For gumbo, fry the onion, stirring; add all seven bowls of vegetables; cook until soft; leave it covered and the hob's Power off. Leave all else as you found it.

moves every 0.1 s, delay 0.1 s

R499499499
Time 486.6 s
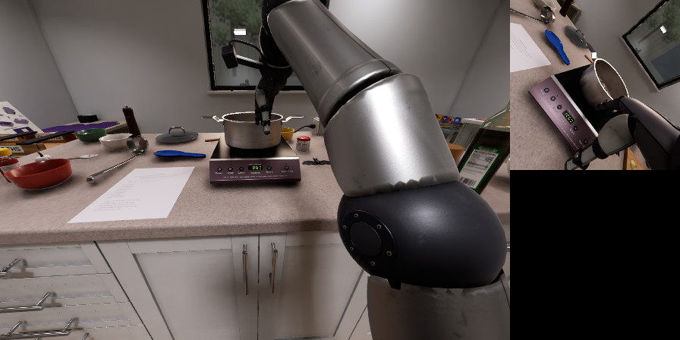C527 R504521352500600500486500599080t513490603i518589604m503590605r489590602e528524275 E492526

R499500499
R498501499
R497503499499499499500
R496506499498499498500e501503505
R494508500497498497500e502505508
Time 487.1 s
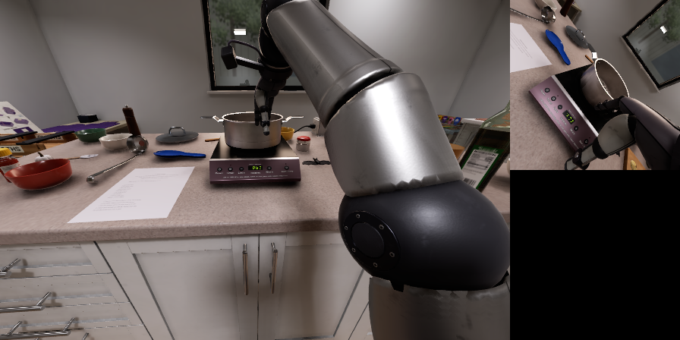C527 R504522352500600500485500599080t513490603i518589604m503590605r489590602e528524274 E492526

R493509500497498497500e504505509
R492508499497498497500e504505509
R493507498497498497500e505506509
R494504498498498498500e506506510
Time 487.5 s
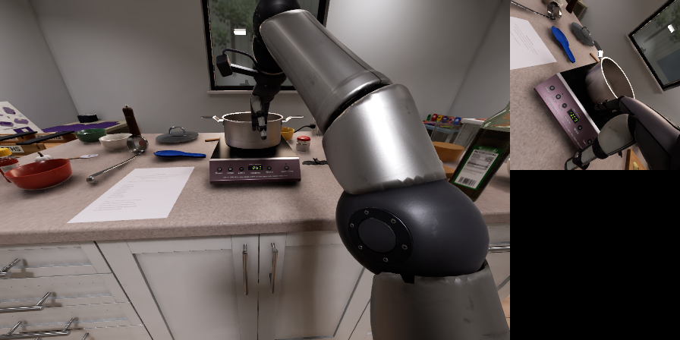C527 R502525351504600496483505598080t513490603i518589604m503590605r489590602e529526277 E492526

R496501499500498499500e507506509
R499497499501499500500e508506509
R502495499502501501500e508506508
R504492500503502502500e508505507
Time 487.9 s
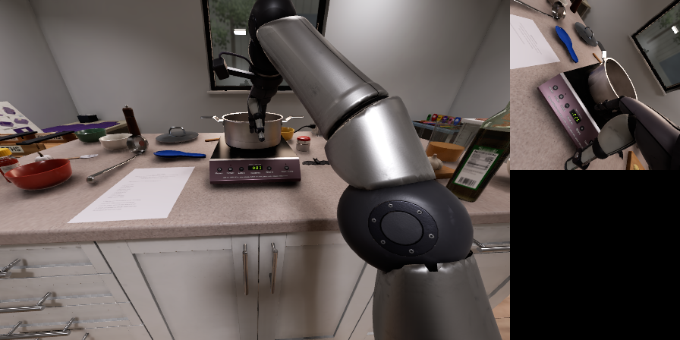C527 R501525351505600496481505598080t513490603i518589604m503590605r489590602e531527280 E492526

R506491500503503503500e508504506
R507490500503502503500e508504505
R507491500502502503500e507503505
R507493500502502502500e506502504
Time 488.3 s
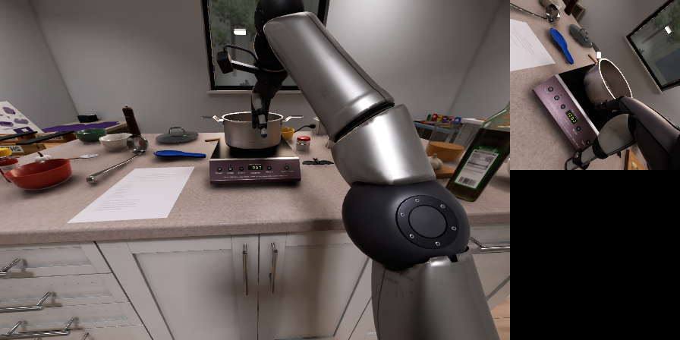C527 R502523351502600498484502599080t513490603i518589604m503590605r489590602e533529282 E492526

hold
R502497500501501501500
hold
hold
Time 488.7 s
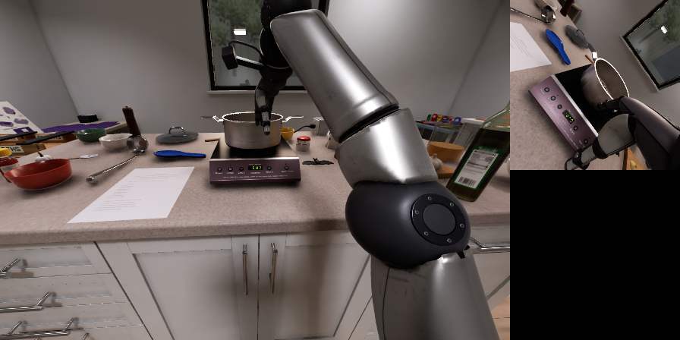C527 R504521352500600500485500599080t513490603i518589604m503590605r489590602e535529283 E492526

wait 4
R499499498
hold
hold
hold
R499499499
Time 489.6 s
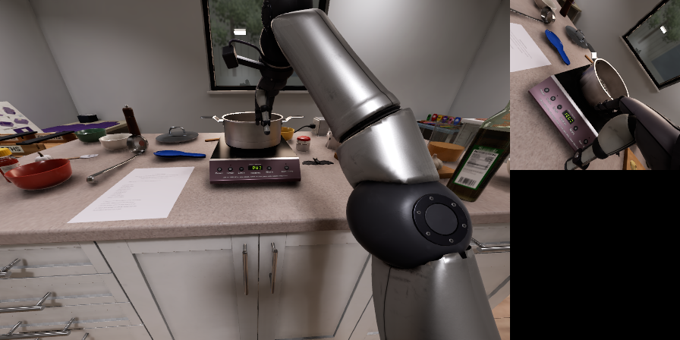C527 R504521352500600500485500599080t513490603i518589604m503590605r489590602e535529283 E492526

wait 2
R499500499e508497501
Re513495502
Re517493502
Re518491502
Re520490502
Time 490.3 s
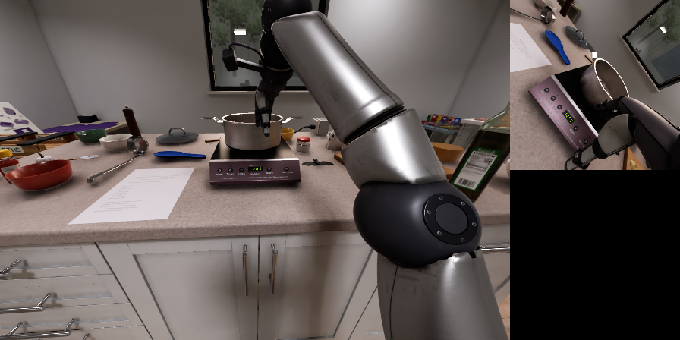C527 R504523352500600500485500599080t513490603i518589604m503590605r489590602e538529283 E492526

Re521489502
Re522488503
Re522487503
Re522485503
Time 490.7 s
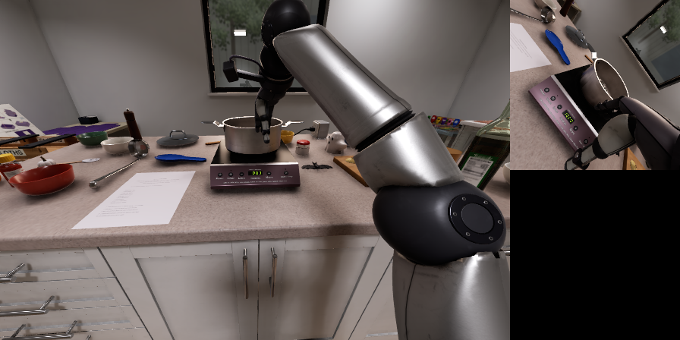C527 R504527352500600500485500599080t513490603i518589604m503590605r489590602e544530284 E492526

R499500499e522484503
Re521483503
Re521483503
Re520482503
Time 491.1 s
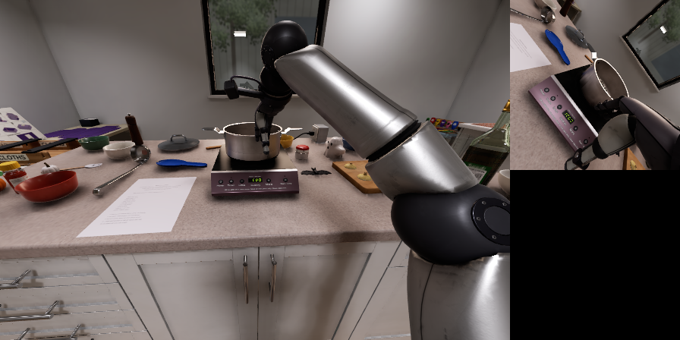C527 R504533352500600500485500599080t513490603i518589604m503590605r489590602e551532284 E492526

Re519481503
Re518481502
Re517481502
R499500499e516481502
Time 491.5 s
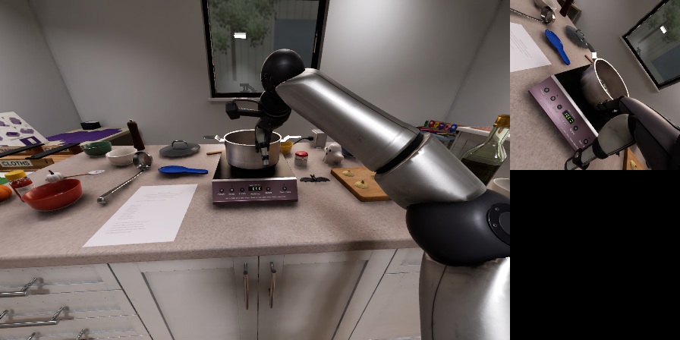C527 R504542352500600500485500599080t513490603i518589604m503590605r489590602e557535285 E492526

Re515481502
Re514481502
Re513481502
Re512481502
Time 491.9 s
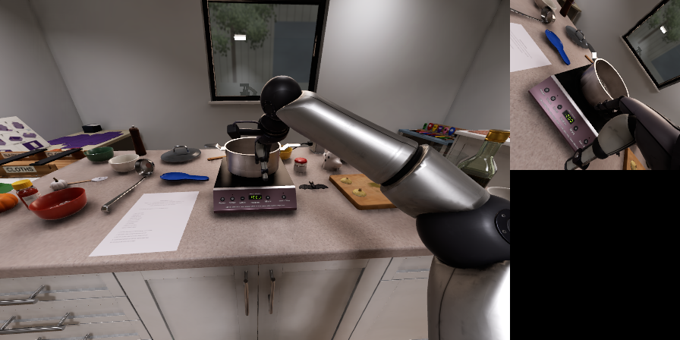C527 R504550352500600500485500599080t513490603i518589604m503590605r489590602e562538286 E492526

Re511481502
Re510481502
Re510481502
Re509481503
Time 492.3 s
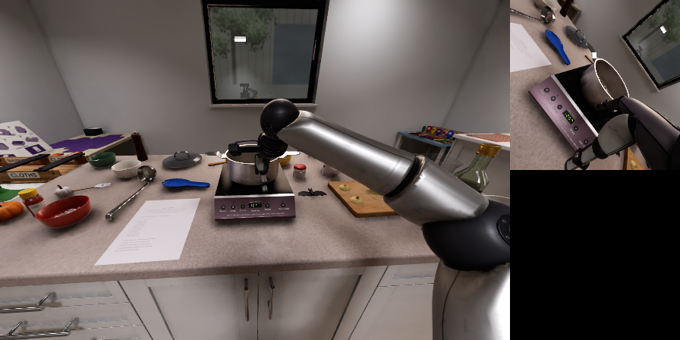C527 R504559352500600500485500599080t513490603i518589604m503590605r489590602e565540286 E492526

Re509481503
Re508480503
Re508480503
Re508480503
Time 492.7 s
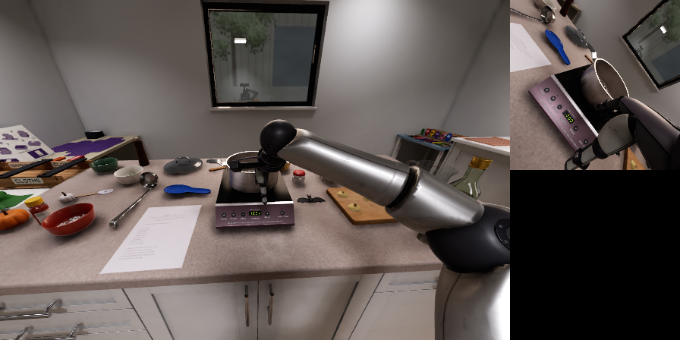C527 R504568352500600500485500599080t513490603i518589604m503590605r489590602e568543287 E492526

Re507479503
R499499499e506479503
Re506479503
Re505479503
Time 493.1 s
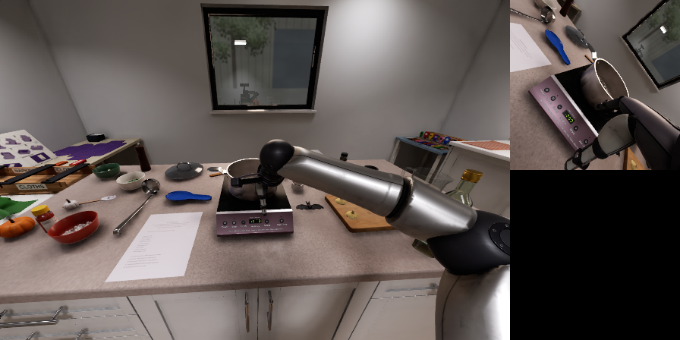C527 R504577352500600500485500599080t513490603i518589604m503590605r489590602e570546288 E492526

Re505481503
R499499499e504483503
Re503485503
Re502487502
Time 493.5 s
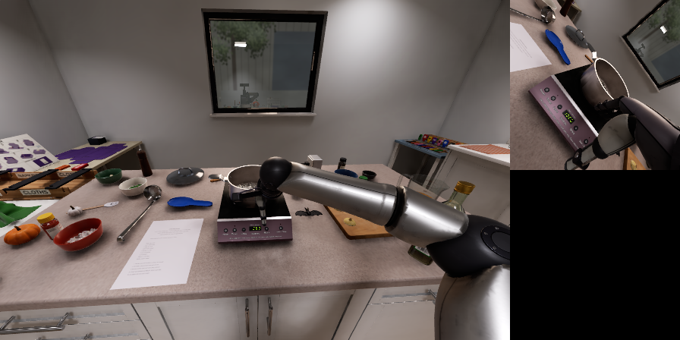C527 R504586352500600500485500599080t513490603i518589604m503590605r489590602e572549289 E492526

Re502488502
Re501490502
Re501491502
hold
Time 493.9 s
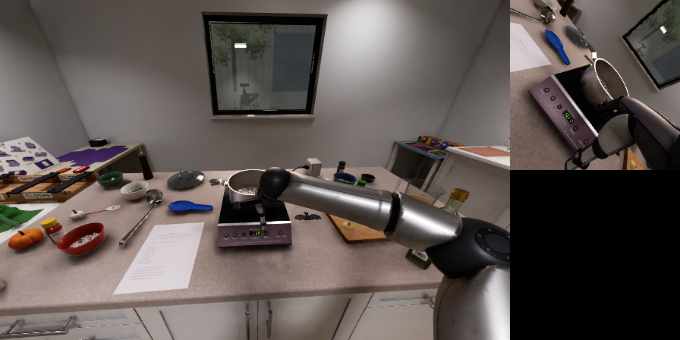C527 R504592352500600500485500599080t513490603i518589604m503590605r489590602e573551290 E492526

R499498499e501494501
Re500495501
hold
hold
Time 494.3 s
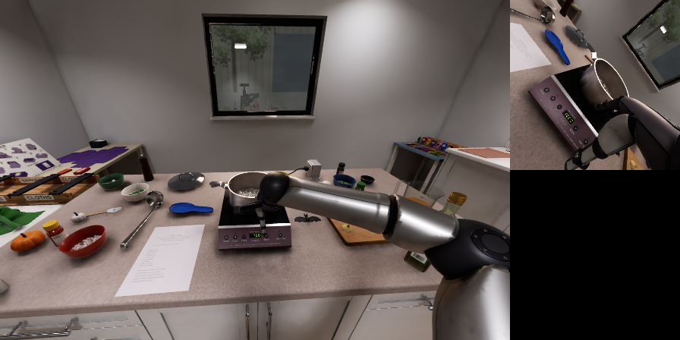C527 R504594352500600500485500599080t513490603i518589604m503590605r489590602e573552290 E492526

hold
hold
E501505
E505520
E508536
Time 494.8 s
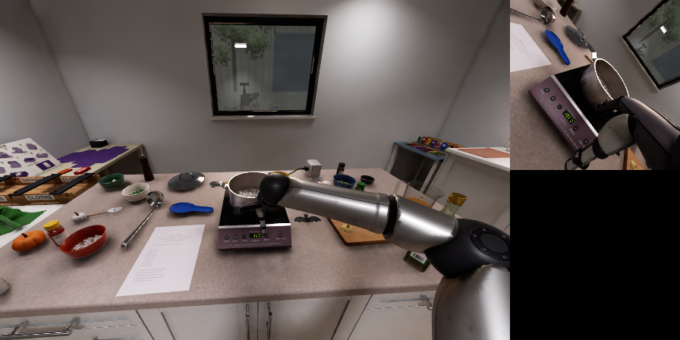C527 R504595352500600500486500599080t513490603i518589604m503590605r489590602e573552290 E492527

E509539
hold
hold
hold
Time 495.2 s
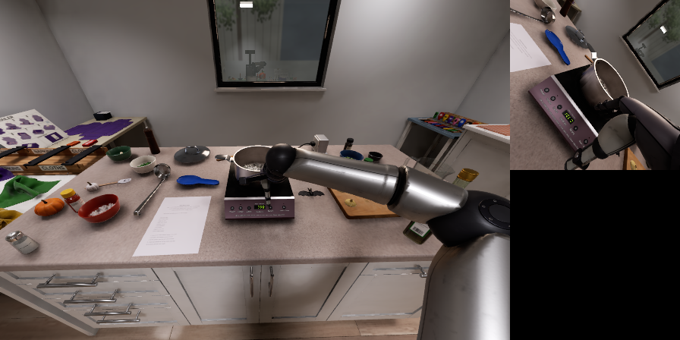C535 R508591352500600500489500599080t513490603i518589604m503590605r489590602e575548288 E494535

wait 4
Rt502501500i500501500
Rt523515502i501505498m500505499r500502500
Rt545540494i502519490m500516497r499510496
Rt548564478i504527482m500526491r498521490
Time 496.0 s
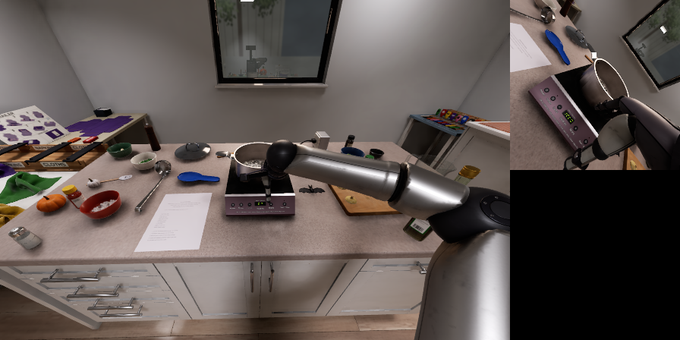C536 R508591352500600500489500599080t517492604i518590604m503590605r489590602e575548288 E494535

Rt523577462i504524482m500531483r497523487
Rt494565463m500523484r497522483
Rt482540476i501505495m500513490
Rt488514492i500499500m500505496
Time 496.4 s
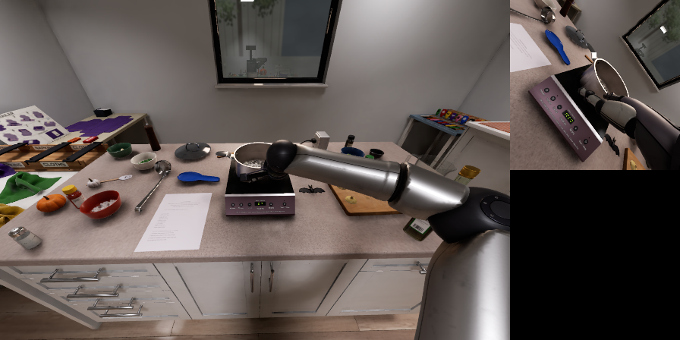C536 R508591352500600500489500599037t564570572i522617586m503623591r487615589e575548288 E494535

Rt493499503i495485513m500489509r499498502
Rt495486509i492459522m500448518r501471517
Rt487474510i493436519m501417496r504430510
Rt478465504i497437508m502424468r506419476
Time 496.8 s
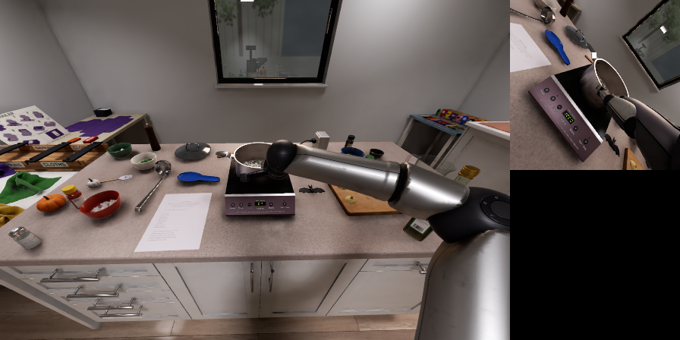C536 R508591352500600500489500599020t550583566i520611591m503621593r485619584e575548288 E494535

Rt474465496m502457461r505442457
Ri501480496m501488476
Rt490487496i500495499m500498492
Rt495494499i500498500m500500495r500500495
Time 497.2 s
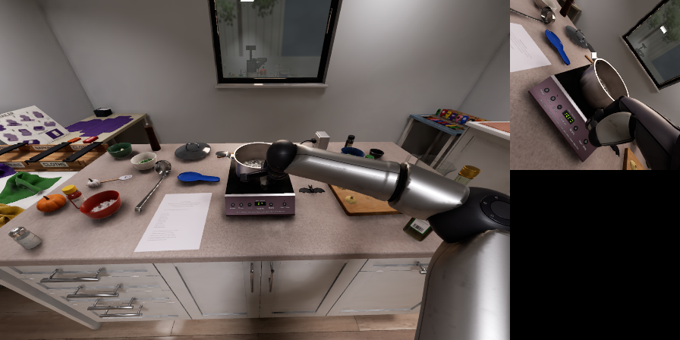C536 R508591352500600500489500599000t523543570i515543605m505537568r492534561e575548288 E494535

R500500499500499500500t497497499i500497499
R502503500502497501500t499499499i500499500
R506508502504492502500t499499499i500499500
R512515505507485504500
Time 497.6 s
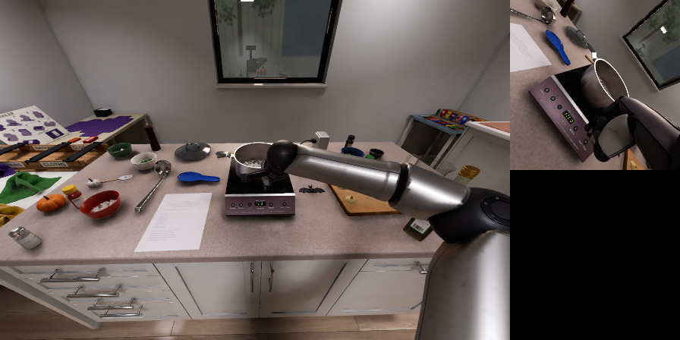C536 R509591352500600500488500599000t518538568i515539604m505537563r492534556e576548288 E494535

R518521508509478506500
R523526510511473507500
R525529511513471508500
R526530512514469508500
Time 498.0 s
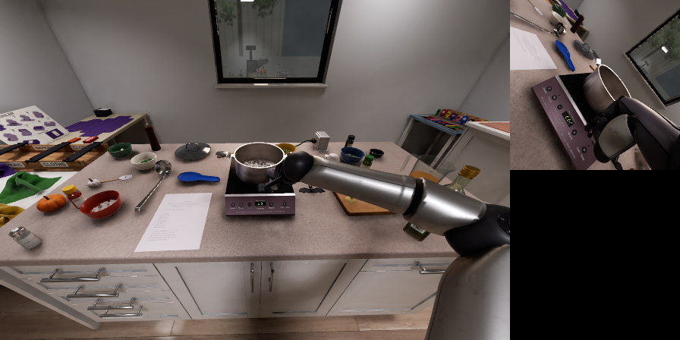C536 R513597355494600507469491595000t518537568i515539604m505537563r492534556e584555285 E494535

R526531512514469509500
R527531513514469509500
R528530514515470509500e516543490
R528529514515471508500
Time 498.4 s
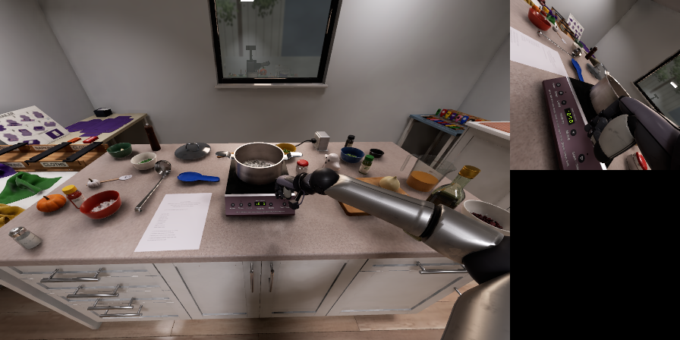C536 R521607359480597516442475577000t518537568i515539604m505537563r492534556e593566279 E494535

R525526513514474507500
R519520510511480506500
R512512507508486505500
R506506503505492503500
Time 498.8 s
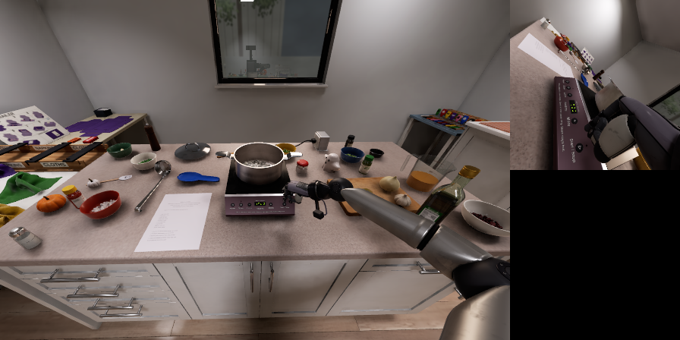C536 R528616363467592521426461554000t518537568i515539604m505537563r492534556e595578278 E494535

hold
hold
hold
hold
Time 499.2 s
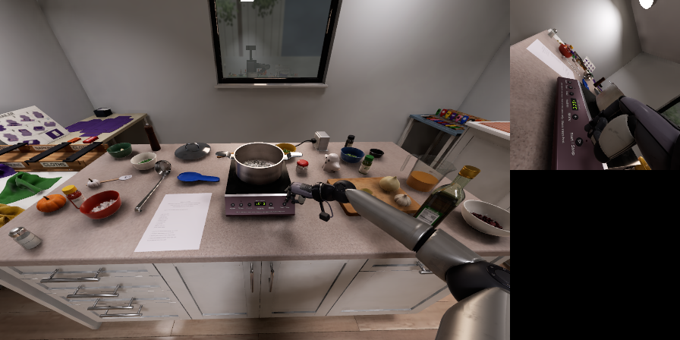C536 R530617364463590522423457547000t518537568i515539604m505537563r492534556e595581278 E494535

hold
R498507504
R498515509
R497521512500499500500
R497521513
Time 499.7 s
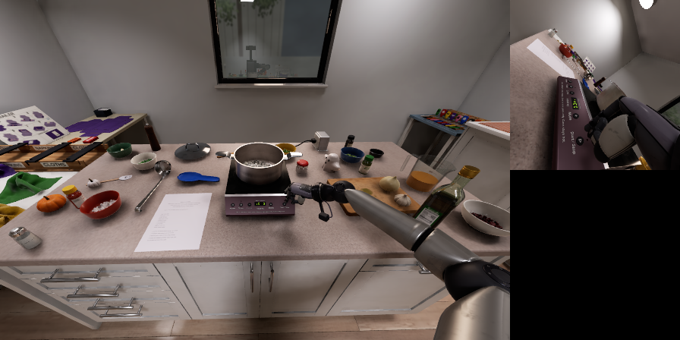C536 R530619365463590523423457547000t518537568i515539604m505537563r492534556e595582280 E494535

R498517510
R498513507
R499510505
R499508504
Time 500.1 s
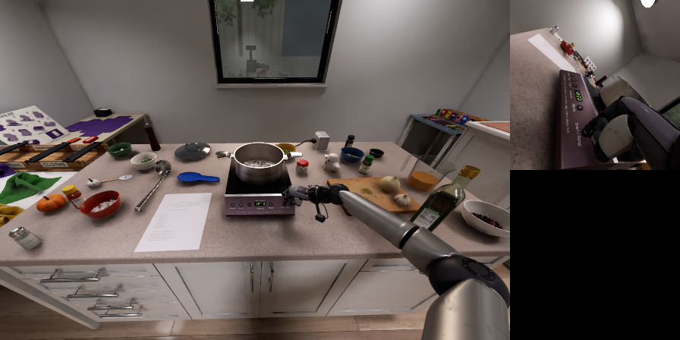C536 R529625369463590522423457547000t518537568i515539604m505537563r492534556e592585283 E494535

hold
R500505502
R500500499i499502501
R499492495
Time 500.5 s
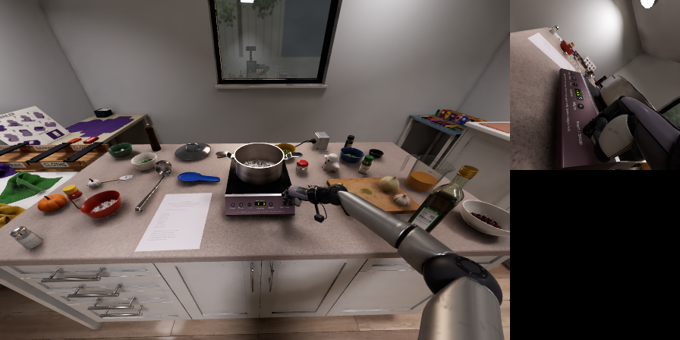C536 R529626370462590522423456546000t518537568i515539604m505537563r492534556e591586284 E494535

R498478488i499502501
R495463481500501499500
R486452476500502500500
R476446474500504500500i500499500e510477487
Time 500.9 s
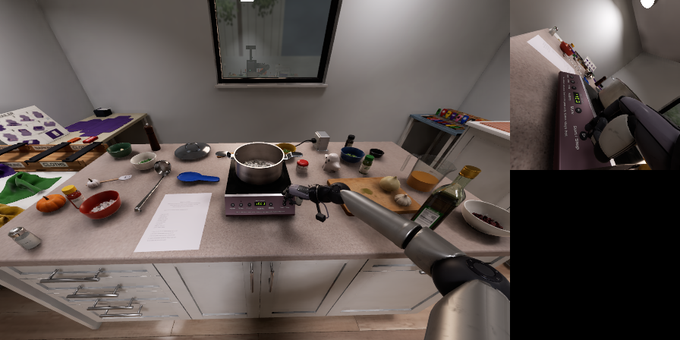C536 R529621367463590522423457547000t518537568i514541605m505537563r492534556e593583281 E494535

R466444476500505500500e506477491
R460443477500506500500e501473496
R456442478500507500500e497470500
R454443478500508500500
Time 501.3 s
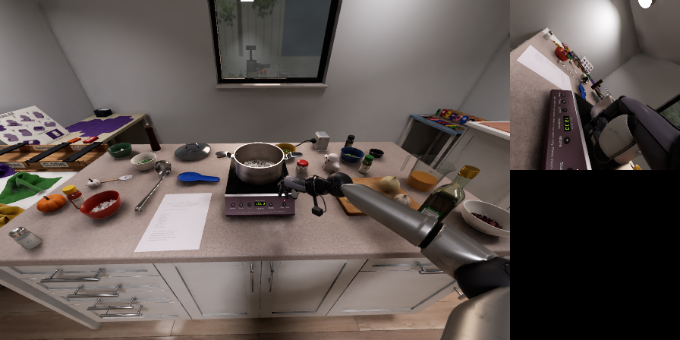C536 R521605360464590524425457550000t518537568i515540604m505537563r492534556e595575278 E494535

R454443478500508500500
R454443479500508501500
R454443479500508501500
R454443479500508501500
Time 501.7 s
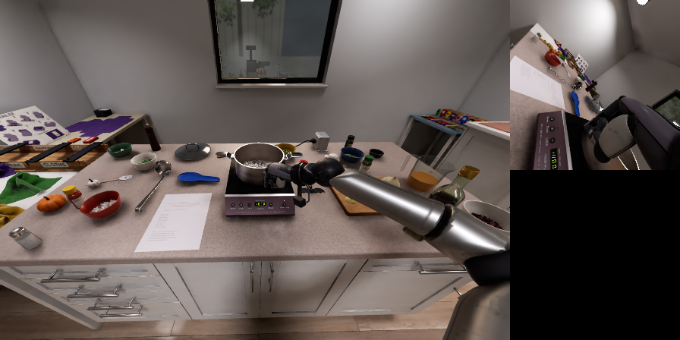C536 R509589354466590527429457555000t518537568i515540604m505537563r492534556e593565279 E494535

R454443478500507500500
R454443478500507500500e471461507
R453443478500507500500e468461507
R454443479500508500500e465461505
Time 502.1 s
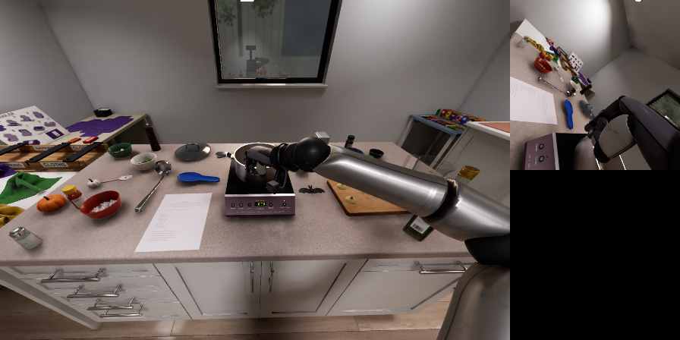C536 R493570347469590529434457561000t518537568i515540604m505537563r492534556e585552282 E494535

R455444479500508500500e462461503
R457448480500507500500
R465457483500506501500
R474469487
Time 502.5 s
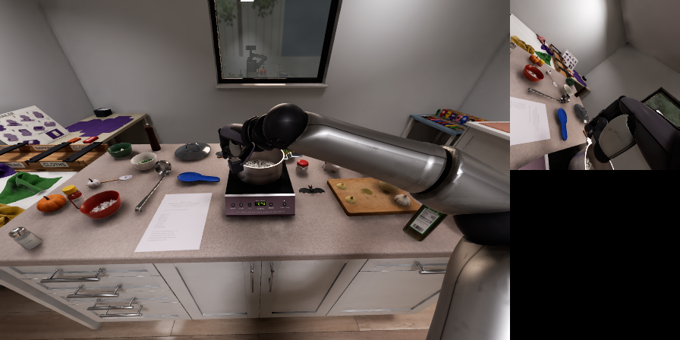C536 R480552341471590532439457567000t518537568i515540604m505537563r492534556e574540283 E494535

R484481492
hold
hold
hold
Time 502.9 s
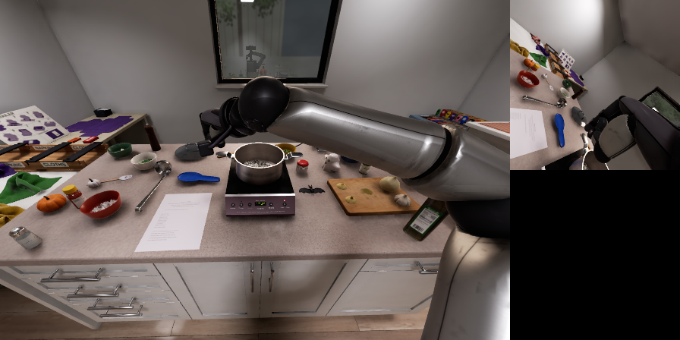C536 R474545338472590533442457569000t518537568i515540604m505537563r492534556e568534282 E494535

hold
hold
B500498500
B500493500
B499488499
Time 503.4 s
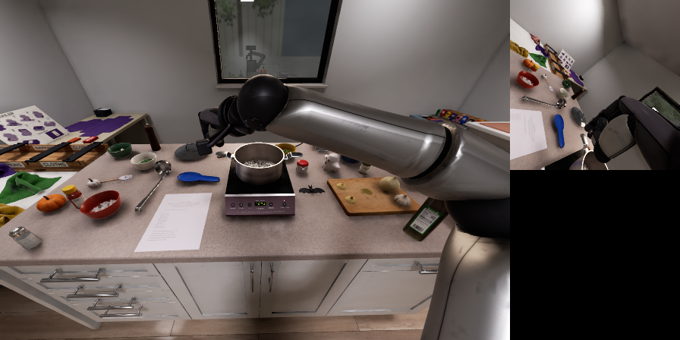C536 R473544338471590533442457569000t518537568i515540604m505537563r492534556e568534282 E494535

B499483499
B498478499
B498473499
B498469499
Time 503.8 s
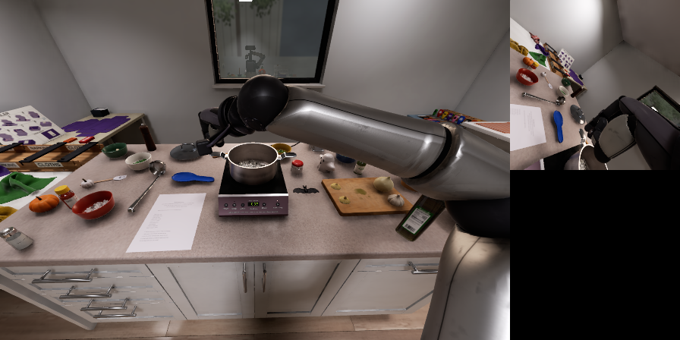C536 R473544338472590533442457569000t518537568i515540604m505537563r492534556e567534282 E494535

B498465498
B497461498
B496456498
B496452498
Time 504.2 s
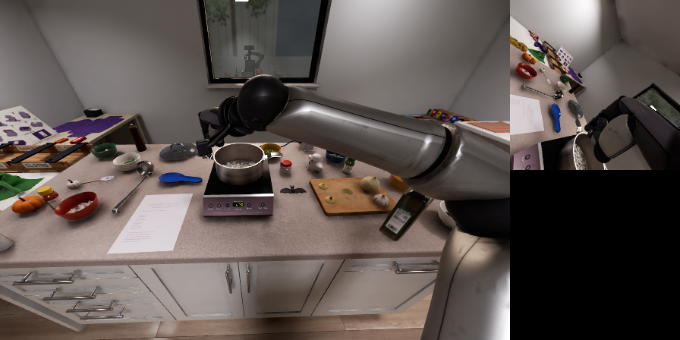C536 R473544338472590533442457569000t518537568i515540604m505537563r492534556e566534282 E494535

B496448498
B496445497
B496441497
B496438497
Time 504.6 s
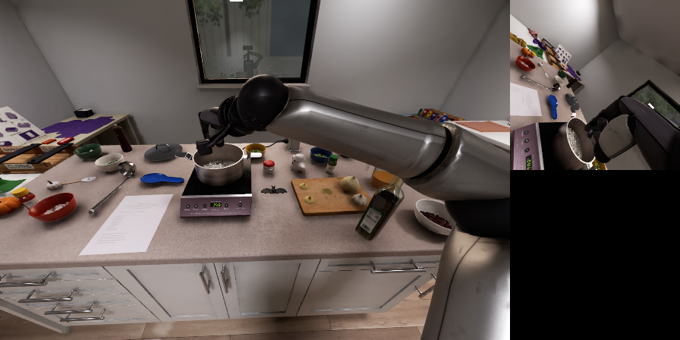C536 R473544338471590533442457569000t518537568i515540604m505537563r492534556e565534282 E494535

B496435497
B495433497
B495430497
B495428497
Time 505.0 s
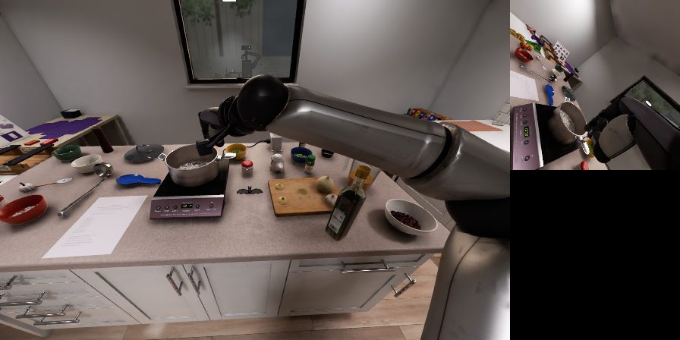C536 R473544338471590533442457569000t518537568i515540604m505537563r492534556e568534282 E494535

B495426497
B494425497
B494424496
B494424496
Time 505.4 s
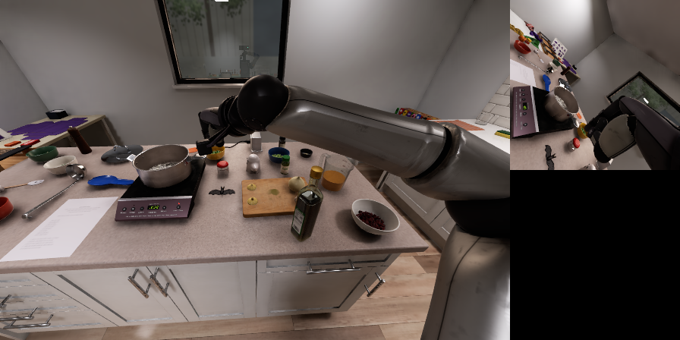C536 R473544338471590533442457569000t518537568i515540604m505537563r492534556e564534282 E494535

B495423496
B495422497
B494422497
B494423497
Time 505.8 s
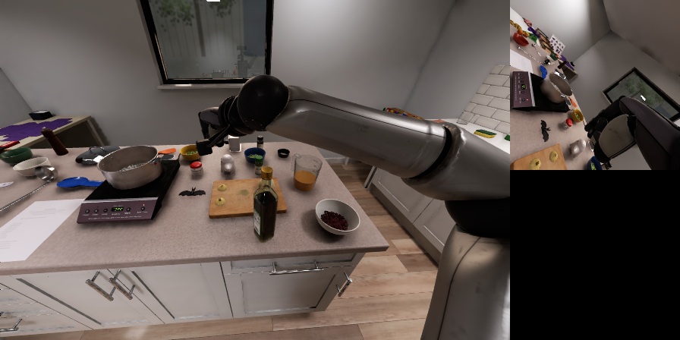C536 R473544338471590533442457569000t518537568i515540604m505537563r492534556e564534282 E494535

B494424496
B495425496
B495427497
B495428497
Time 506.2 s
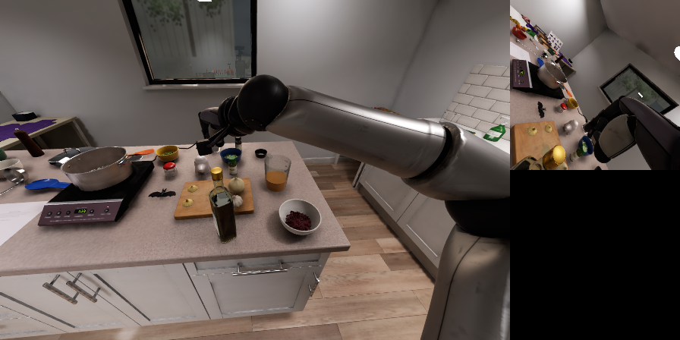C536 R473544338471590533442457569000t518537568i515540604m505537563r492534556e564534282 E494535

B495430497
B495432497
B495435497
B495438497
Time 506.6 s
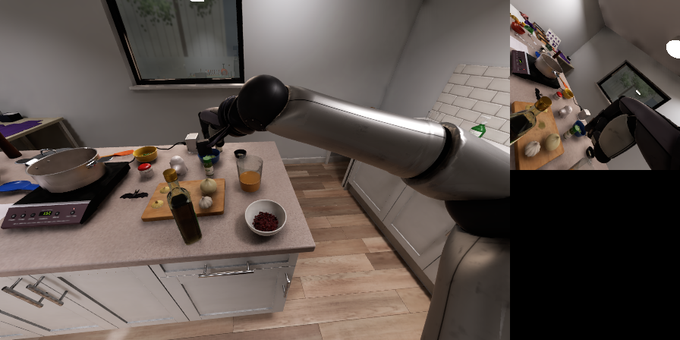C536 R473544338471590533442457569000t518537568i515540604m505537563r492534556e564534282 E494535

B496442497
B496445497
B496448498
B496451498
